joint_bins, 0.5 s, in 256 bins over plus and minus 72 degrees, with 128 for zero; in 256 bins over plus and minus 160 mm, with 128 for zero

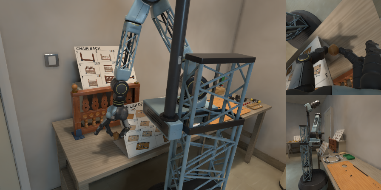R joints -68 26 7 143 -14 8 32, 164 388 882, 0 5 -100, 56 83 4, 29, tips 0 -27 175, 30 105 172, 0 25 177, -30 103 173. Torso joints 534. Base. Camera -726 640 1469, 85 -38 -35, -39 -92 6

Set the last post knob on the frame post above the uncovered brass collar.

150 104 139 123 151 154 63 25 128 128 128 128 124 130 128 128 128 128 124 129 128 128 128 128
